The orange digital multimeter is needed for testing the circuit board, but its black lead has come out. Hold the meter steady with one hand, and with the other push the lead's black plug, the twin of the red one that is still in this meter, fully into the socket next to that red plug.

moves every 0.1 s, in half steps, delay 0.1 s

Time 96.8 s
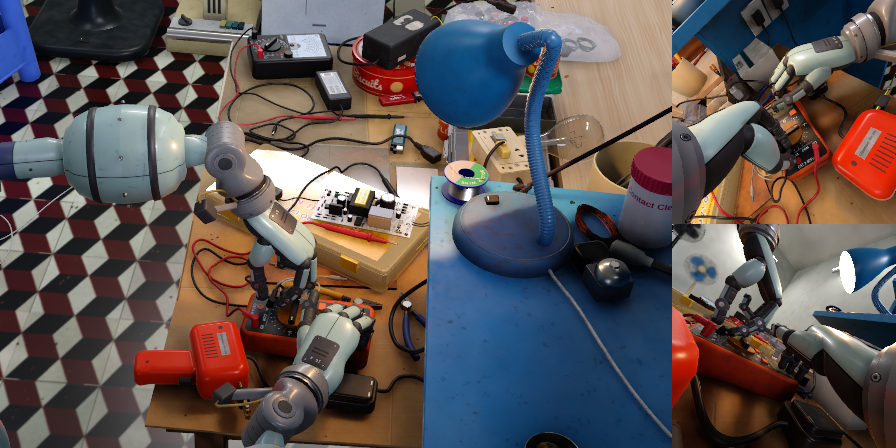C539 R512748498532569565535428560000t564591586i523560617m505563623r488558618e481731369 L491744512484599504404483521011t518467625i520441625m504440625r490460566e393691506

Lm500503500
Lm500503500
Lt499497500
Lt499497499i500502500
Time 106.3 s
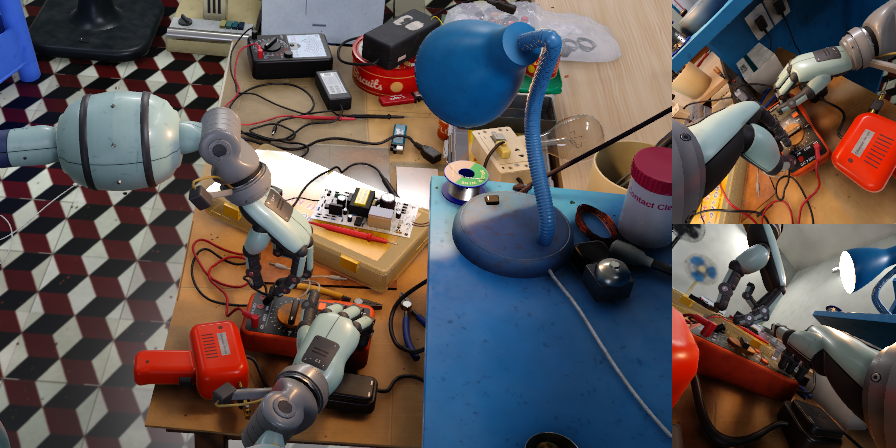C539 R512748498532569565535428560000t564591586i523560617m505564623r488559618e481731369 L489739512484599504404484521015t518469624i521439625m504439625r490460566e391688508

L498500498503502495500
L498500500503502493500
L498502500503502493500
L498502500503502493500
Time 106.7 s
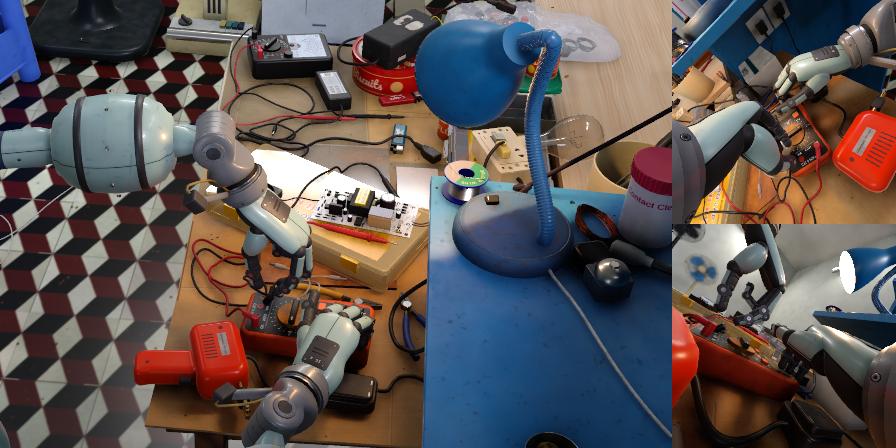C539 R512748498532569565535428560000t564591586i523560617m505564623r488559618e481731369 L490739513489599506403488522015t518469624i521439625m504439625r490460566e388689508

L498500500505502493500
L496502501505502495500
L498502498503502495500
L498502498503504493500
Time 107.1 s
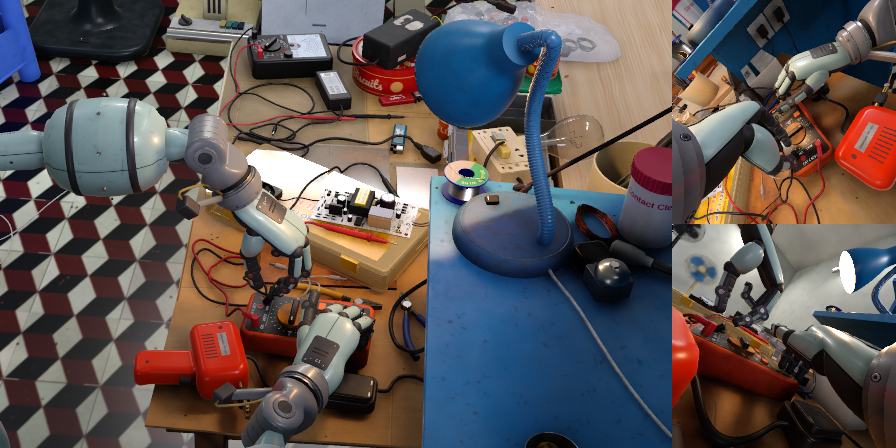C539 R512748498532569565535428560000t564591586i523560617m505564623r488559618e481731369 L490740513493599509403491524015t518469624i521439625m504439625r490460566e386690508

L498500500503504493500
L496500501505502493500
L498502498505502493500
L498502498503502493500
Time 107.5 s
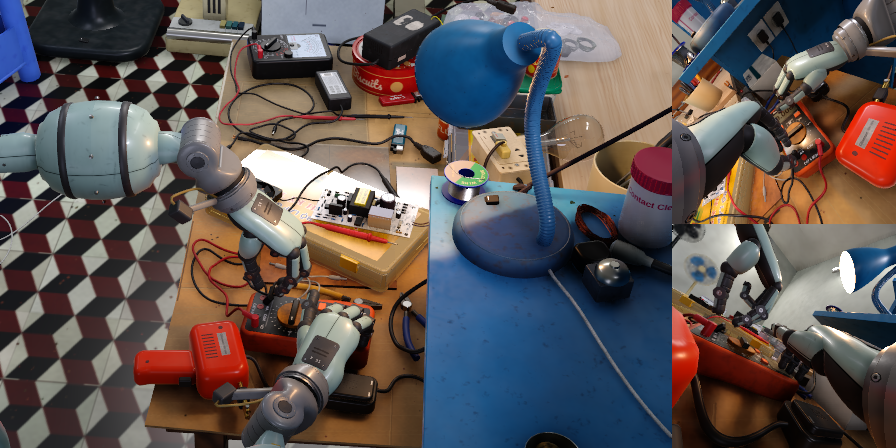C539 R512748498532569565535428560000t564591586i523560617m505564624r488559618e481731369 L490740513499599512403496526015t518469624i521439625m504439625r490460566e384691509

L498506500503502495500
L498508500503502495500
L498514498
L498514498
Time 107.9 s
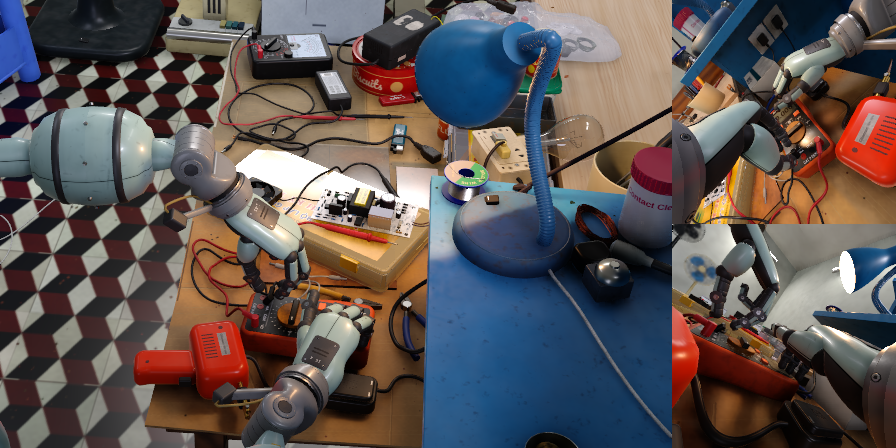C539 R512748498532569565535428560000t564591586i523560617m505564624r488559618e481731369 L490742514502599513404499527015t518469624i521439625m504439625r490460566e382693508

L500512498
L500508498
L498504498
hold
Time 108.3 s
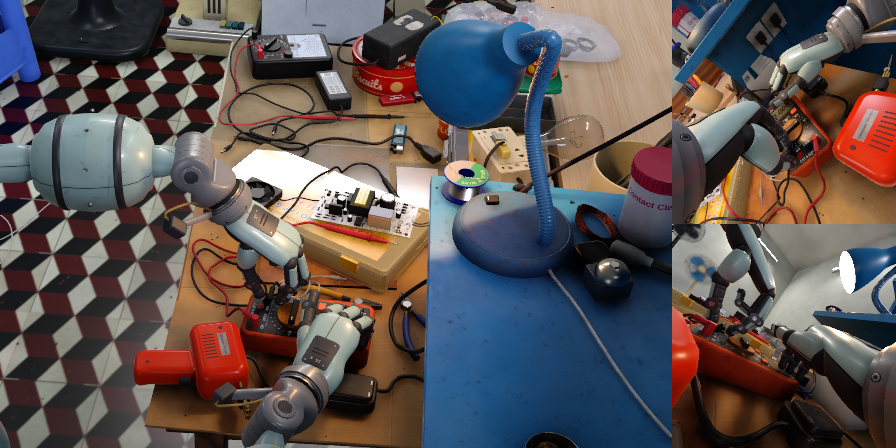C539 R512748498532569565535428560000t564591586i523560617m505564624r488559618e481731369 L490744513502599513404499527015t518469624i521439625m504439625r490460566e382694508

hold
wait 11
Lt499497501i500502500m499503500
hold
Lt500496500i500502500
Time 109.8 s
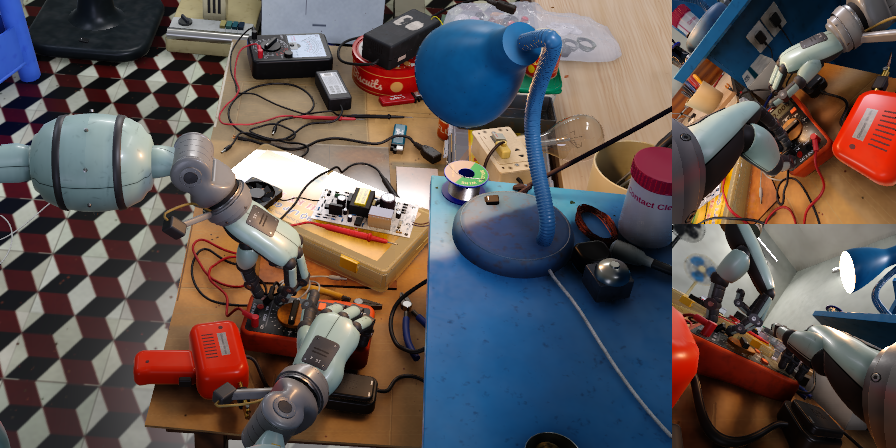C539 R512748498532569565535428560000t564591586i523560617m505564624r488559618e481731369 L490744514502599513404499527013t517468625i521440625m504440625r490460566e382694508

Lt501495499i500502500m500503500
Li500502500
Lt501495499
Lt501493499
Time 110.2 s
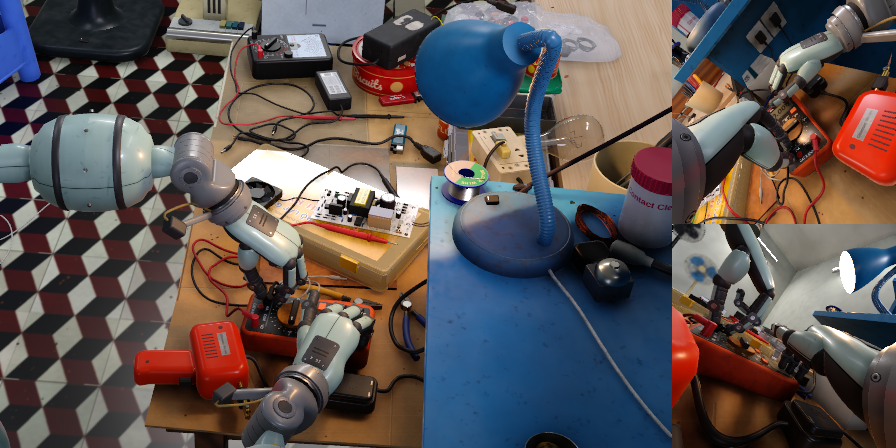C539 R512748498532569565535428560000t564591586i523560617m505564624r488559618e481731369 L490744514502599513404499527007t517465625i521441626m504444625r490460566e382694508

Lt500493499i499502500
Lt500492498
Lt501493498m501501500
Lt501495498i500504499m501502500
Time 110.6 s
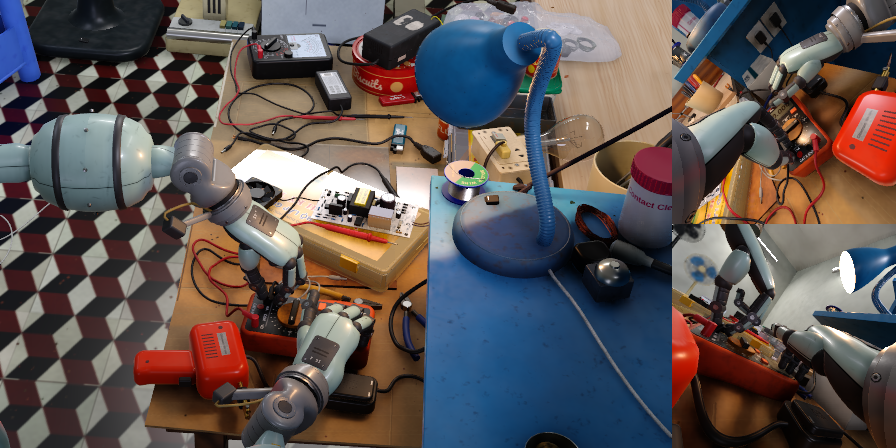C539 R512748498532569565535428560000t564591586i523560617m505564624r488559618e481731369 L490744513502599513404499527005t517462625i521440627m504444625r490460566e382694508

hold
hold
Lt499500500i500502499m499500499
Li500505498
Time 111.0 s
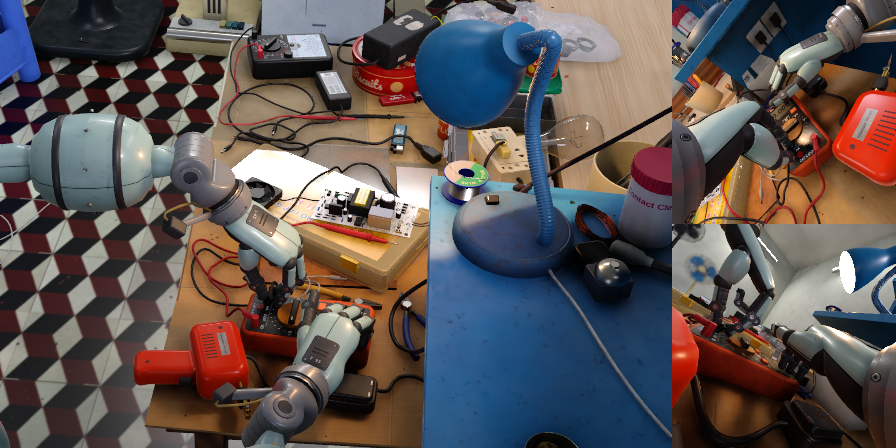C539 R512748498532569565535428560000t564591586i523560617m505564623r488559618e481731369 L490744514502599513404499527005t518462625i521440627m505444626r490460566e382694508

Lt498500500
Lt499498499i500505499
Lt500496499
Lt502493498i500504499
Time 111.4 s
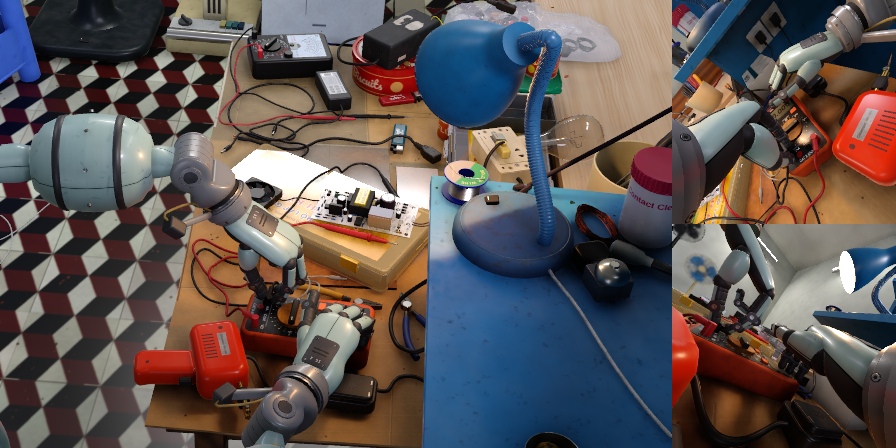C539 R512748498532569565535428560000t564591586i523560617m505564624r488559618e481731369 L490744514502599513404499527006t517465625i521443626m504444625r490460566e382694508

Lt502491498
hold
hold
L498496500500500498500t500499500m501501501
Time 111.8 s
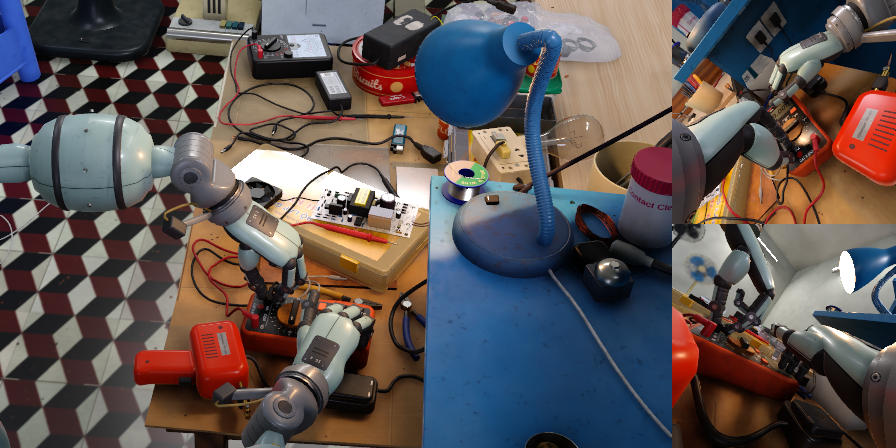C539 R512748498532569565535428560000t564591586i523560617m505564624r488559618e481731369 L490744513502599513404499527005t517463625i522443626m504444625r490460566e382694508

L498492500497500497500t500499499m501502500
L498488498495500497500t500498499
L498486498495500495500m500501500
L498488498494500493500t501494498
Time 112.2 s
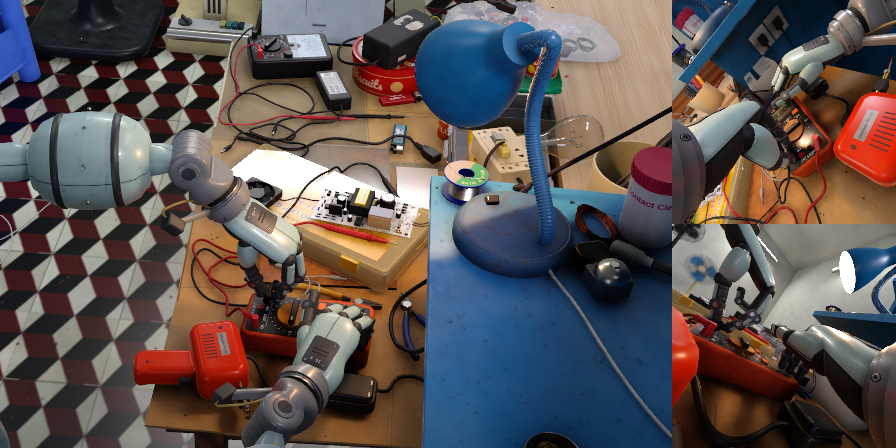C539 R512748498532569565535428560000t564591586i523560617m505564623r488559618e481731369 L490743514504599511404501527006t517465625i521444625m504445625r490460566e381693508

L495492497494500493500t502492498i500504499m499499500
L494494493494500493500
L494496493495500495500
L492498494495500495500
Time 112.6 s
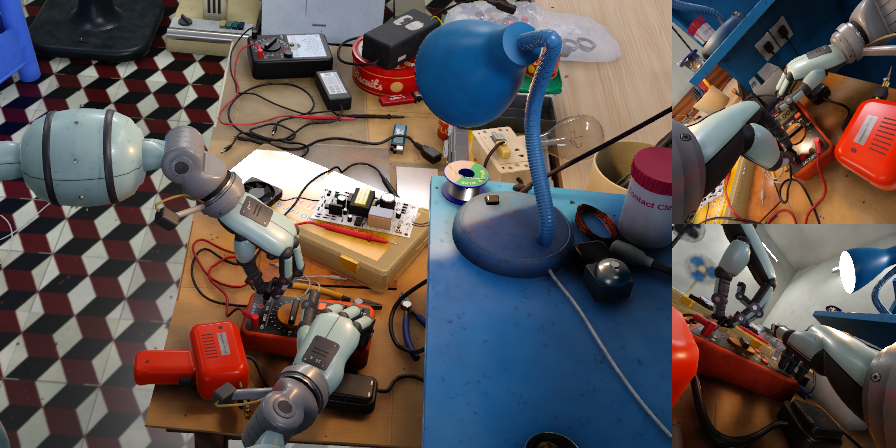C539 R512748498532569565535428560000t564591586i523560617m505564624r488559618e481731369 L489741513509599507404507527005t518464625i522443626m504444625r490460566e378694508

L492498494494500493500
L492500492494500493500
L494498491494500493500
L494498493494500493500
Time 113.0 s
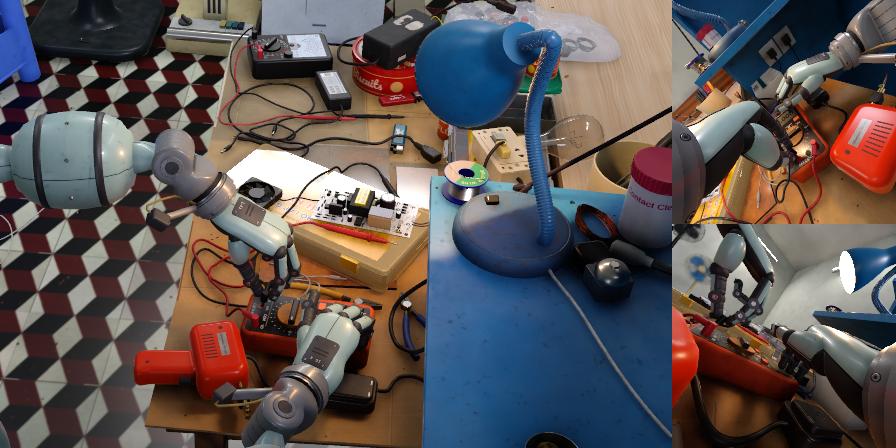C539 R512748498532569565535428560000t564591586i523560617m505564624r488559618e481731369 L488741511513599503404512527005t518463625i522443626m503444625r490460566e375696508

L492498494495500495500
L492500492495502495500
L492498494494502493500
L492498494494500493500
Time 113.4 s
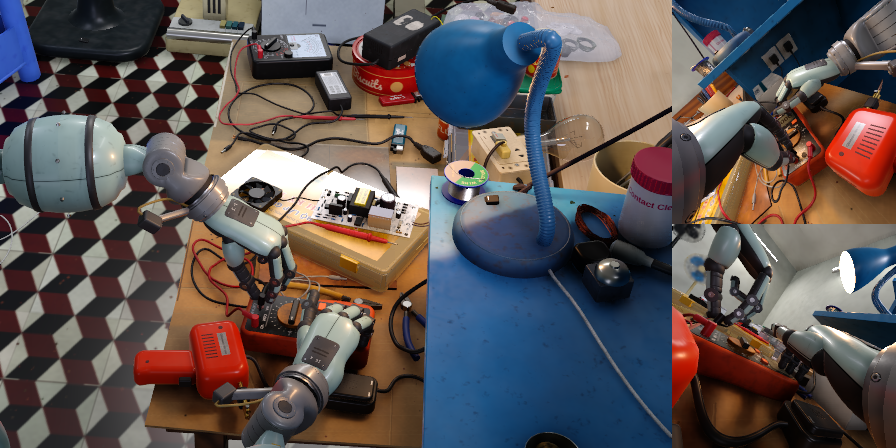C539 R512748498532569565535428560000t564591586i523560617m505564624r488559618e481731369 L487741510517598498405517527005t518463625i522443626m503444625r490460566e373697508

L492498494495500495500
L494500491495500495500
L495498495497500495500
L495498495497500495500
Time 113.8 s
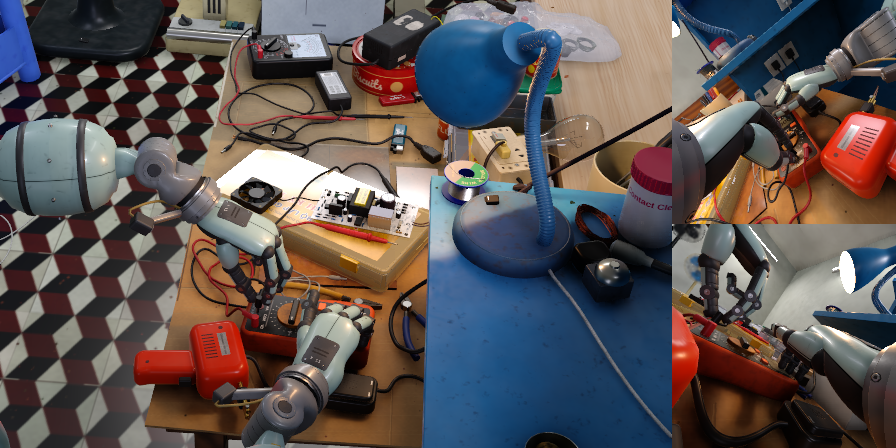C539 R512748498532569565535428560000t564591586i523560617m505564624r488559618e481731369 L486741509522597494406522526005t518463625i522443626m503444625r490460566e370698507

hold
hold
hold
hold
hold
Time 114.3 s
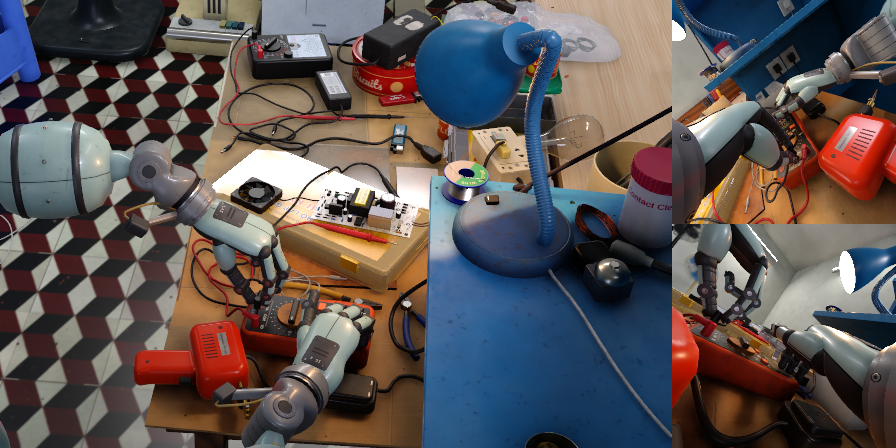C539 R512748498532569565535428560000t564591586i523560617m505564624r488559618e481731369 L486741508523597493407524526005t518463625i522443626m503444625r490460566e369699507

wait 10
L499502496
L499506496
L499508496
L500510498
L500510498
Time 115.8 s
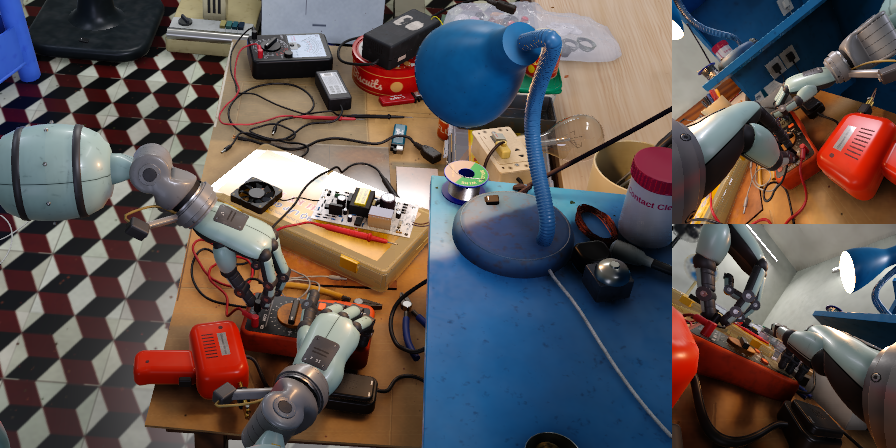C539 R512748498532569565535428560000t564591586i523560617m505564624r488559618e481731369 L486742508523597493407524526005t518463625i522443626m503444625r490460566e370700507

L498508498
L498506498
hold
L500502498
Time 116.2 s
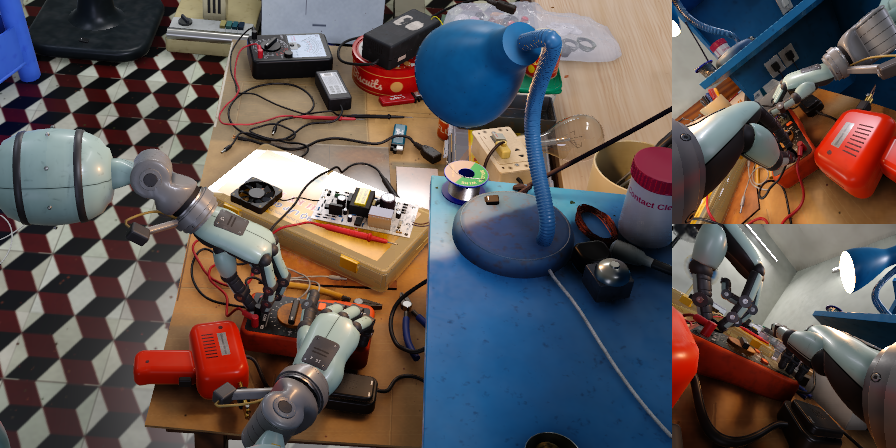C539 R512748498532569565535428560000t564591586i523560617m505564624r488559618e481731369 L486744508523597493407524526005t518463625i522443626m503444625r490460566e370700506

Rr500498499 L498502498
hold
L498502498t499498500m501501500
Lm501502500
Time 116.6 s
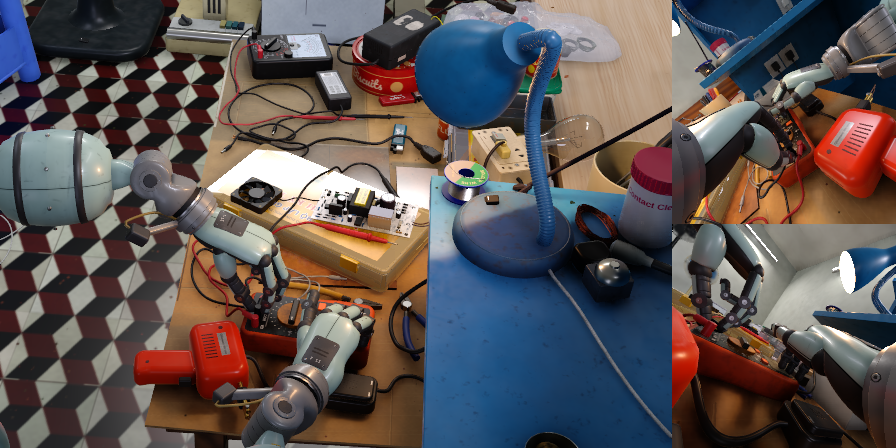C539 R512748498532569565535428560000t564591586i523560617m505564623r488558617e481731369 L486744508523597493407524526005t518463625i522443626m503444625r490460566e370700506

Rr500498500 Lt499497499
Lt499495498m501502499
Lt500495498m500502499
Lt502493498m500501499
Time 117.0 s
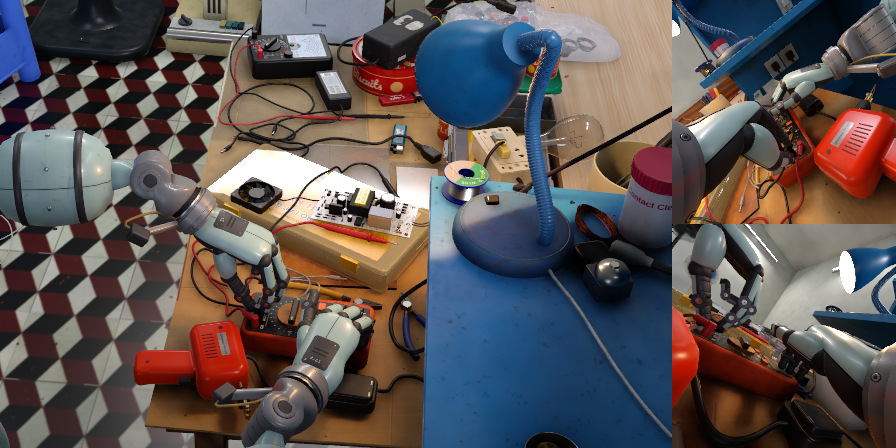C539 R512748498532569565535428560000t564591586i523560617m505563624r488558618e481731369 L486744508523597493407524526005t517464625i522444626m505445625r490460566e370700506

hold
hold
hold
Rt499500500
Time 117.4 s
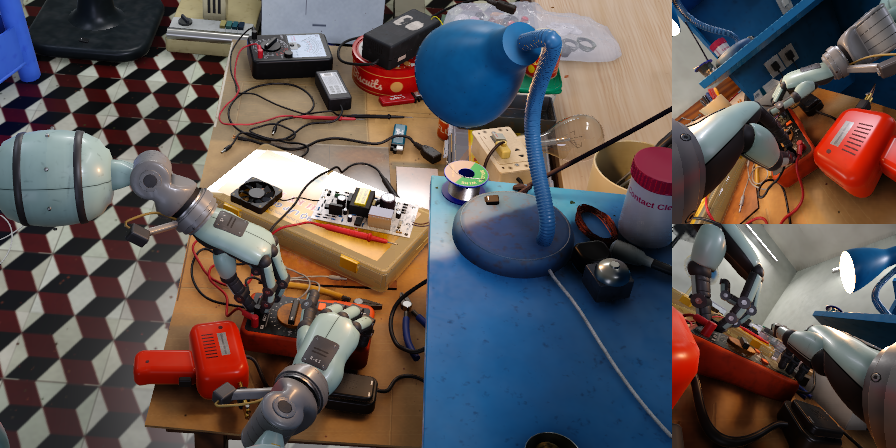C539 R512748498532569565535428560000t564591586i523560617m505564624r488558618e481731369 L486744508523597493407524526004t518463625i522443626m504445625r490460566e370700506

hold
hold
hold
Rt500501499
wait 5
Lt502504500i500498500m500497500
Lt503503499
